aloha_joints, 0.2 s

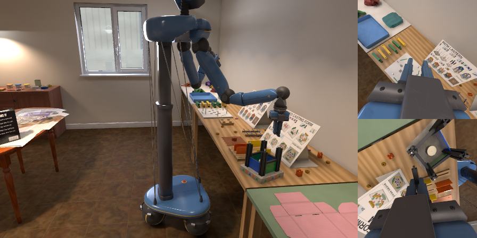R joints 49 30 78 0 -107 58, 423 -614 1041, 0 0 -100, -95 30 0, 11. L joints 30 20 142 0 -112 0, 481 451 1314, 66 38 -65, 50 -87 0, 26. Torso joints 834. Base. Camera -398 -1694 1523, 21 93 -31, 97 -22 1
[0.526, 0.349, 2.472, 0.004, -1.956, 0.000, 0.28, 0.862, 0.522, 1.355, 0.001, -1.874, 1.013, 0.12, 0.834, 0.000, 0.000, 0.000]

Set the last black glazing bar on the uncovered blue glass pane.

[0.513, 0.350, 2.478, -0.009, -1.962, 0.002, 0.28, 0.866, 0.531, 1.335, 0.002, -1.865, 1.010, 0.00, 0.834, -0.003, 0.021, -0.013]
